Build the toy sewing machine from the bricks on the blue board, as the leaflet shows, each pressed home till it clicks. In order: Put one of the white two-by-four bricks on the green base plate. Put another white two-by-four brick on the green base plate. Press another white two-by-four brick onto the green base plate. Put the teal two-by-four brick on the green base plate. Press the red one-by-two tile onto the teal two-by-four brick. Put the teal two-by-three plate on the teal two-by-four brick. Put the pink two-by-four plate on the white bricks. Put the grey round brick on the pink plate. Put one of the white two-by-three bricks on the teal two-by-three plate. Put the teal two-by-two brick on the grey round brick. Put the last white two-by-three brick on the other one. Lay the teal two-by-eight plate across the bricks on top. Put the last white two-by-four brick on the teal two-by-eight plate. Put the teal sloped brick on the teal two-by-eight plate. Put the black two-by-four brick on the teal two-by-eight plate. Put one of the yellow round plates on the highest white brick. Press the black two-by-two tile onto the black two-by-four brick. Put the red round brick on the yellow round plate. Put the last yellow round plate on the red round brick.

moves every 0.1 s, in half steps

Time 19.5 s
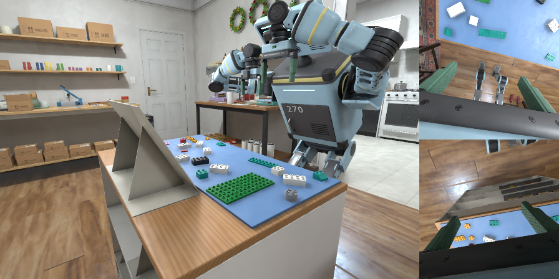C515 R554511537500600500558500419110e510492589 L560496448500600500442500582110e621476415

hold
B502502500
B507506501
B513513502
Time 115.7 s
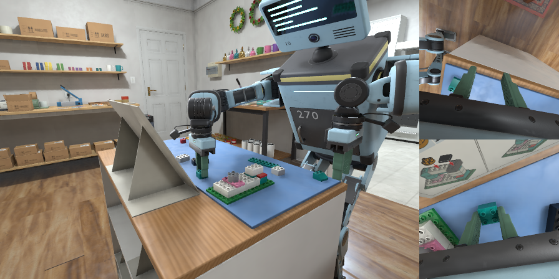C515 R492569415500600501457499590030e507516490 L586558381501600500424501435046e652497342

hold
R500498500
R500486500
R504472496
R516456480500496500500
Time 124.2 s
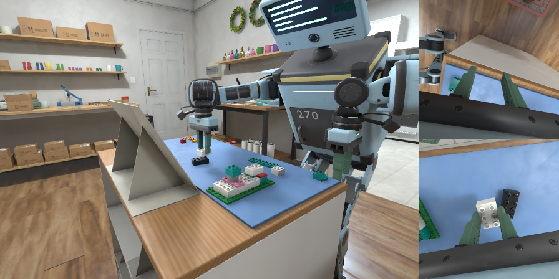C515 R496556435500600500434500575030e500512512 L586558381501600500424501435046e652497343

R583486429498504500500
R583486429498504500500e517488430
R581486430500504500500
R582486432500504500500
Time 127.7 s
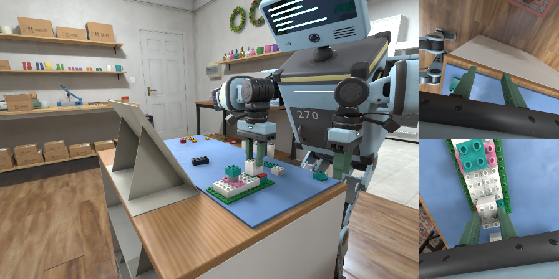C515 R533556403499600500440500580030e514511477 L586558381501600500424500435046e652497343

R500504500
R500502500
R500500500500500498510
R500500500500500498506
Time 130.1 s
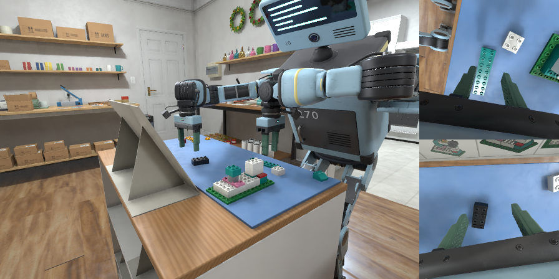C515 R476557449501600499428501570077e499510522 L552558436500600500425500434046e596497371

R420514566500494502500 L471512547
R420514566500492502500 L483516528
R420514566502492500500 L493516511
R422514564502494500500
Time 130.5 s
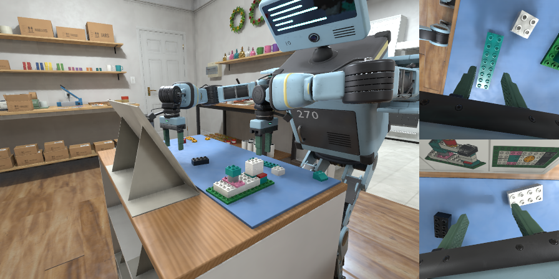C515 R459560464501600500425501566077e499510529 L549561441500600500425500434046e591499377

R428514560500494502500
R441516552
R456518539500498500500 L500500500
R474520521
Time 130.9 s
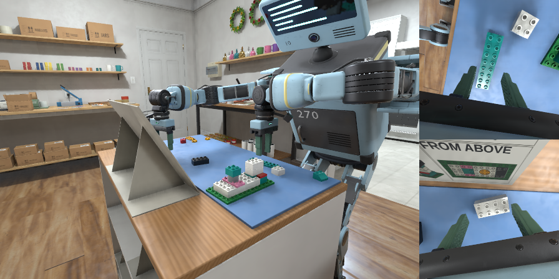C515 R447563474501600499423501564077e499511531 L549561441500600500425500434046e591499377

R489518507
R498512502
R500504500
hold
hold
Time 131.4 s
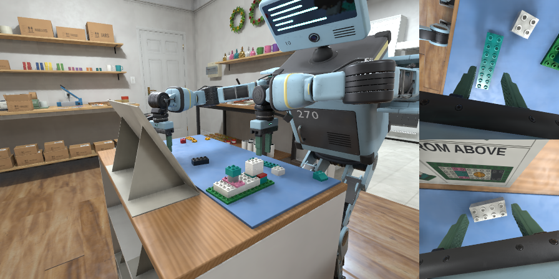C515 R446565474500600500423501564077e499512530 L549561441500600500425500434046e591499377

hold
hold
R500494500 L502518502
R500486500 L506536503500502500500
R500478500 L506540503
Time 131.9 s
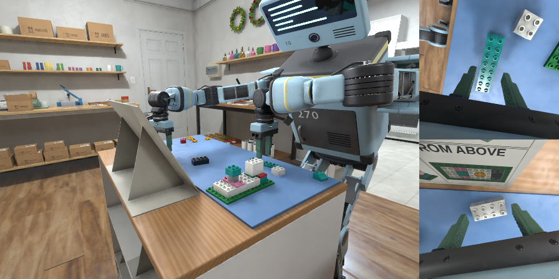C515 R446564474500600500423501564077e499511531 L549565442500600500424500435046e591501377

R500474498500498500500 L502534502
L500526500
R502498500 L500518500
L498510500
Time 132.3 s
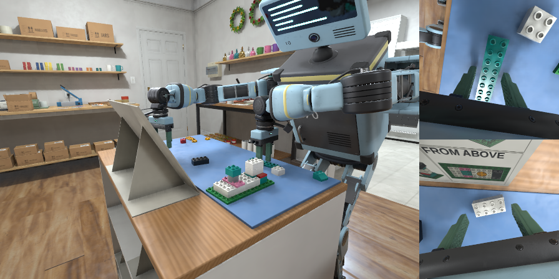C515 R447561474500600500422501563077e499510530 L550571442500600500424500435046e591504377

hold
hold
L502500500500500500460
L502500500500500500460
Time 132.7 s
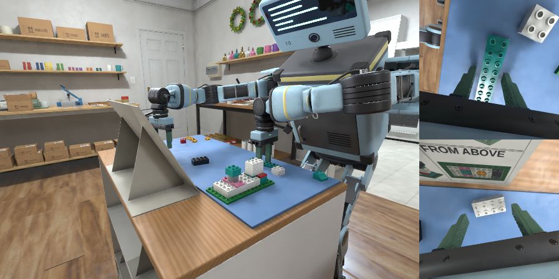C515 R447561474500600500423501563077e499510531 L550571442500600500424500435043e591505378

L500500500500500500460
L500500500500500500469
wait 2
L500498500
L500488500
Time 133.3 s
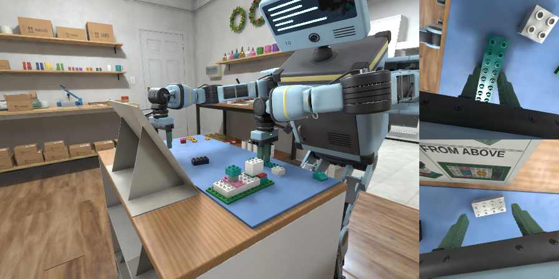C515 R447561474500600500423501563077e499510531 L550571442500600500424500435031e591505378

L500476500500498500500e500480498
L498462496500490500500e502472496
R500500500 L493454491500478500500
L488458481500470500500
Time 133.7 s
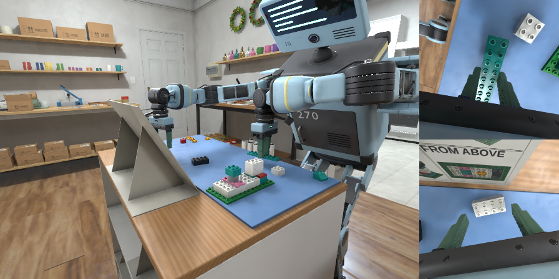C515 R447561474500600500423501563077e499510531 L549563440500600500432500427031e591500377

L485468473500466498500
L483470470500464500500
L483470470500464500500
L483472470500464500500
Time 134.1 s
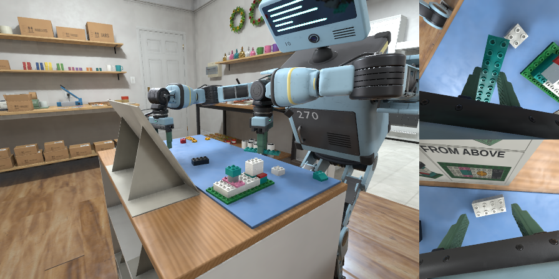C515 R447561474500600500423501563077e499510531 L545556434500600501453501411031e594496374

L481472470500466500500
L481474468498466500500
L480478466498464500500
L480482464500464500500
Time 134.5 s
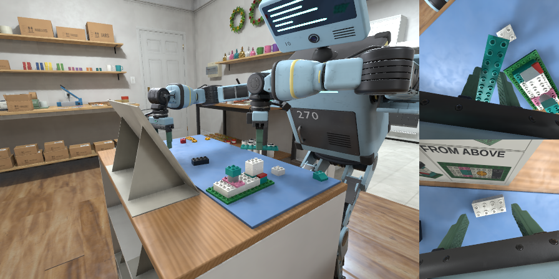C515 R447561474500600500422501563077e499510531 L541551427500600500478500402031e595494372

L478486462500464500500
L478490462500466500500
L478494462498466500500
L478496460498464500500
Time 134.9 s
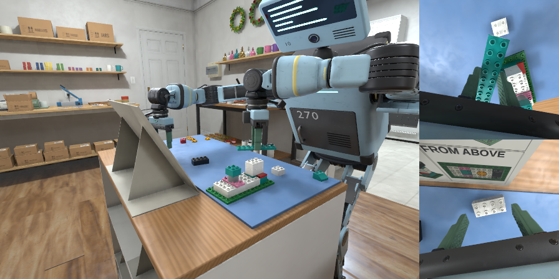C515 R447561474500600500422501563077e499510531 L536549419500600500505500400031e597492371

L478496460500464500500
L478496460500464502500
L478496462500466502500
L478496462500466500500e502490500
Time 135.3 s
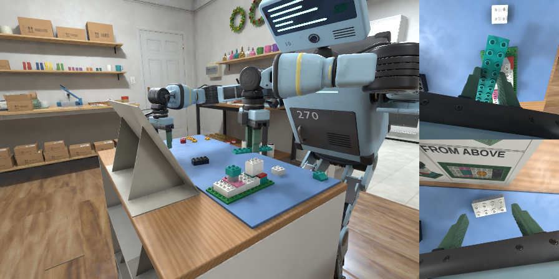C515 R447561474500600500422501563077e499510531 L532548410500600500531500405031e598492370

L478496460498464500500
L478496460498464500500
R500502500 L478498460500466500500
L476504460500472500500
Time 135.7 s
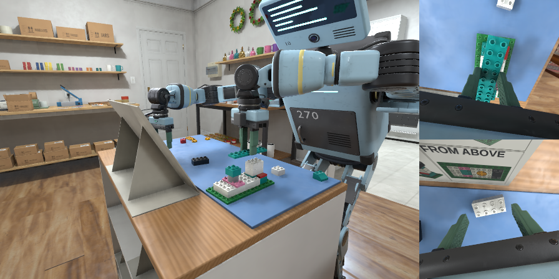C515 R447561474500600500423501563077e499510531 L527548401500600500554500416031e598491370

L478510462498480500500
L485514475498488500500
L495516490
L500512498
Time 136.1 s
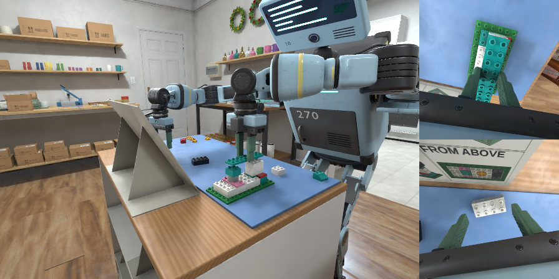C515 R447561474500600500422501563077e499510531 L524551397500600499560499420031e597493371

hold
hold
hold
L500502500502502502500
L500504502504502502500
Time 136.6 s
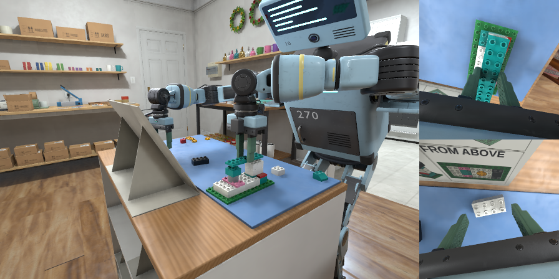C515 R447561474500600500422501563077e499510531 L524551397499600500560501420031e597493371

L500506502
hold
L500504500
L500506500
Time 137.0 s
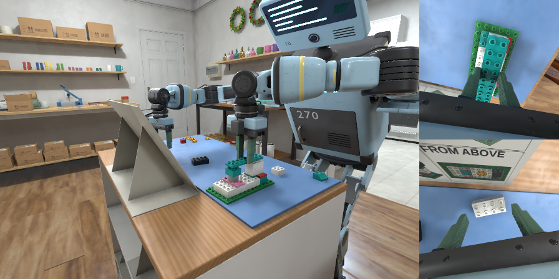C515 R447561474500600500422501563077e499510531 L524552397499600501560501420031e597494370

L500508500
L500508500
L500506500
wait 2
L500504500
L500502500
L502502500500502502500
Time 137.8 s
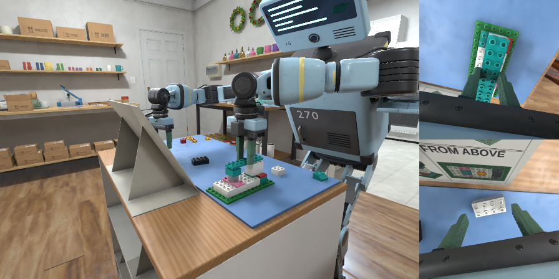C515 R447561474500600500423501563077e499510531 L524553397499600501560501420031e597495370

hold
hold
L500502500
L500504500
L500506500
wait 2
L500514500
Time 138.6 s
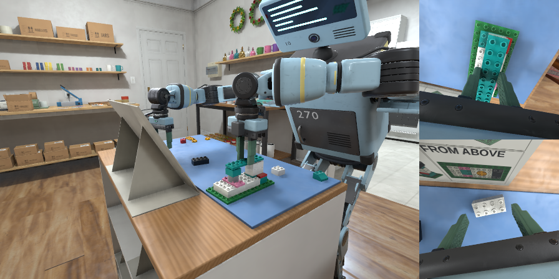C515 R447561474500600500422501563077e499510531 L525553397499600501559502420031e598495370

L500524500
L500530500
L500536500
L500538500
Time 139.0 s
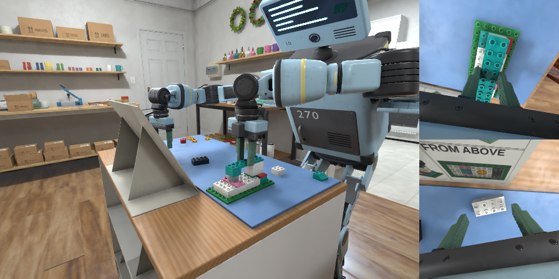C515 R447561474500600499422501563077e499510531 L524554397498600501559502420031e598495370

hold
hold
R496516496 L500516500
R494530497 L500506500
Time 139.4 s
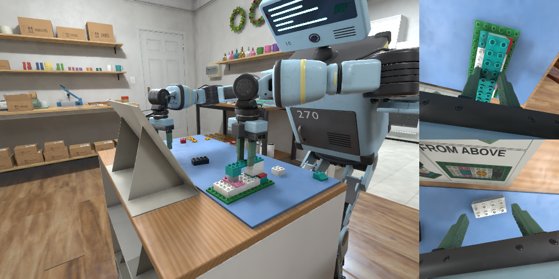C515 R447563474501600500423501563077e499511530 L524554397498600501559502420031e598495370

R496536498 L500502500
R498530498 L500500500500500498510
R500522500 L500500500500500498506
R498512500
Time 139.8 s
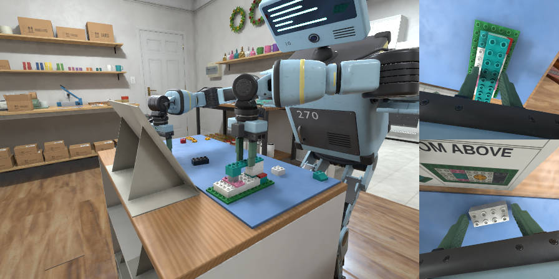C515 R446569473501600500422501563077e499513530 L524554397499600501559501420037e597495370

hold
R500502500
R502502500500500500460
R500500500500500500460
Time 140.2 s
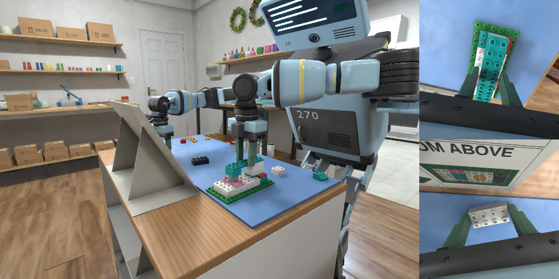C515 R446569473500600500423501563068e499514530 L525554397499600501559501420037e597495370

R500500500500500500460
R500500500500500500490
R500500500500500500490 L500498500
R500500500500500500490 L500486500
R500498500 L502474498500502500500
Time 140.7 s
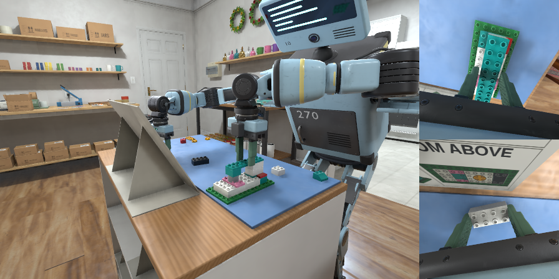C515 R446569473500600500422501563062e499514529 L524553397499600501559501419037e597495370

R500488500 L518468494500510500500
R504476498500498500500 L535472490500522500509
R520464480500490500500 L545484487500530500500
R538458462500482500500 L547498487500534500500
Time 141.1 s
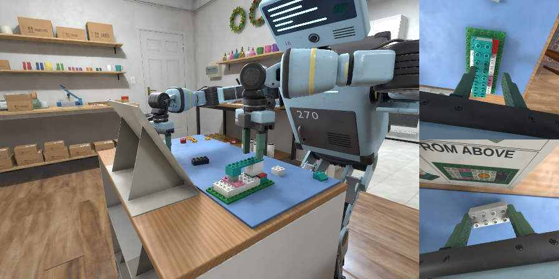C515 R448565472500600499421501561062e499512530 L531547395499600501547501412046e602492365

R555466444500474500500e497482488 L547506487500536498500
R566476435500468500500 L547508487500538498500
R571482429500464500500 L547508487500538498500
R571482429500464498500 L547508487502536500500
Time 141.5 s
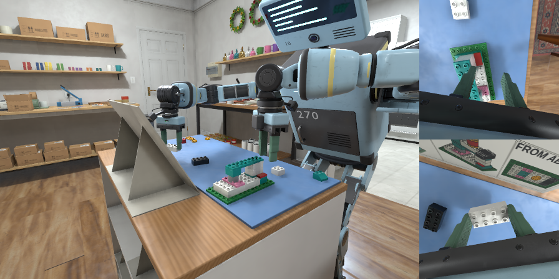C515 R461559459500600500409500541062e499509526 L541549393499600500521500402046e610493358

R571482429500464498500 L549508487502536500500
R573482428500464498500 L549508487500536498500
R573484428500464500500 L547508487500536498500
R571484431500466500500 L547508487500536500500
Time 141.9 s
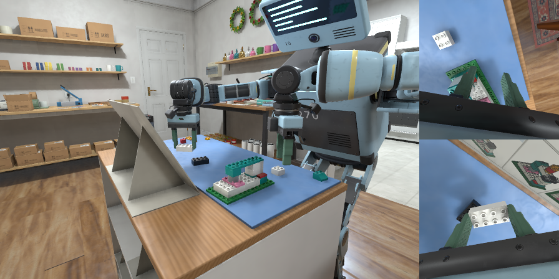C515 R477555443500600500401500515062e499509517 L551550390500600501494501400046e619494353

R571484431500466500500 L547508487500536500500e540496480
R571482429500464498500 L547508487500536498500e538498482
R571482429500464498500 L547508487500538498500
R571482429500464500500 L547508487500538500500
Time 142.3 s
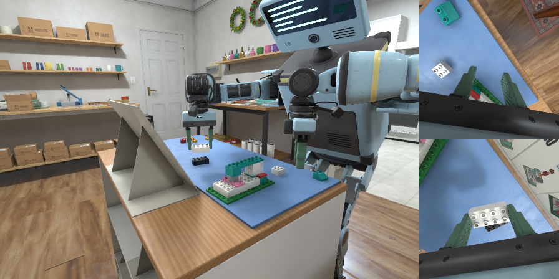C515 R492551428501600500401501489062e501508504 L561552387500600500467500406046e628494348

R571482431500466500500 L547508487500536500500
R571482429498466500500 L549508489502536500500
R571482429498464500500 L549508489502536498500
R571484431500464500500 L547508487500536498500
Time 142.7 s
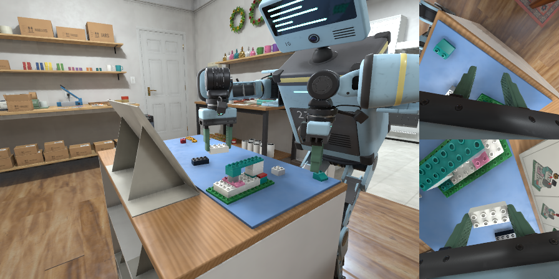C515 R508547413500600500407500463062e506505489 L572554384500600501443501418046e638496345

R570484433500466500500 L547508487500536498500
R566484435500468500500 L547508487500536500500
R555492444500476500500 L547514487500532500500
R542504458498486500500 L545518489500524500500e548504493
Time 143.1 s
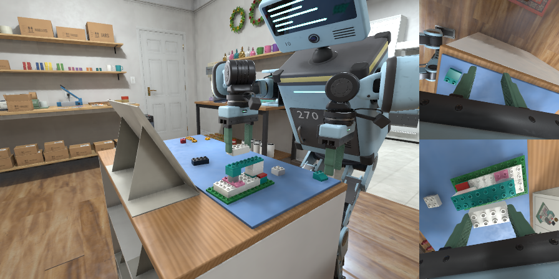C515 R522544400500600501418501443062e515503475 L582556381501600500423500436046e648498343

R524512478498494500500 L529520493502514498500
R509516493 L512518497
R500512500
R498506500 L500504500
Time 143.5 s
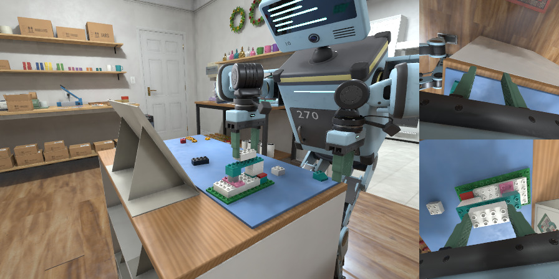C515 R525547397500600500419500441062e517504473 L586560380501600501419502441046e652499342

hold
R500500500
R500500500
R502504500500498500500
R504508500500496500500
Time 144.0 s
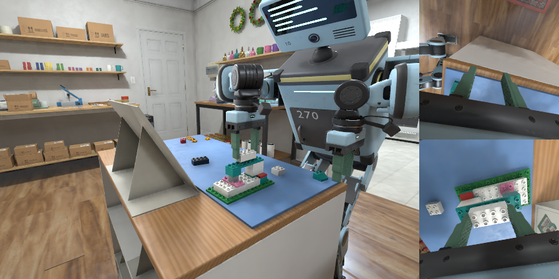C515 R525548396500600500420500440062e517504473 L586560380502600501420502441046e652499342

R504510500
R502508500
R500508500
R498506500
R498506500
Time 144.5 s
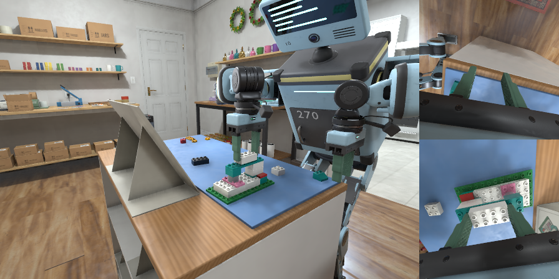C515 R525549396500600500420500440062e517505473 L586560381501600501420502441046e652499342

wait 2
R500514500
R500522500
R500528500
R498532500
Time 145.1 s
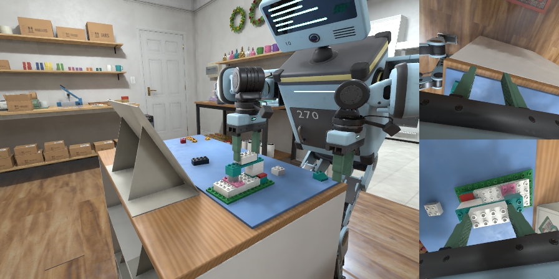C515 R526549396500600500420500440062e517505472 L586560381501600501420501441046e652499342

R498534502
hold
hold
R500514500 L499500508
